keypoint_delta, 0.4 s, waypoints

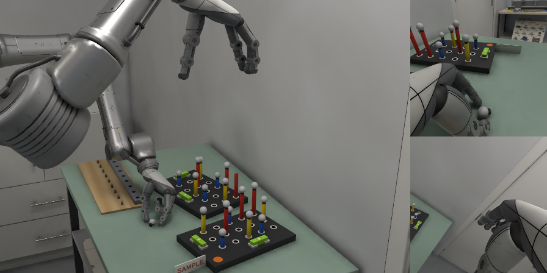R 16 227 941, 0 100 0, 92 0 40, 104, tips 9 -10 133, 25 112 135, 7 113 135, -11 113 131. L -150 776 1373, -21 85 -48, -91 0 42, 15, tips 15 -29 133, 16 -74 136, 7 -47 80, -11 -44 71. Base. Camera 792, 0 36 93, 100 0 0

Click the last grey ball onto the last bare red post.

R501501499 L500503498504499498495499502t500497501i500506500m500501500r500500499 B500500500
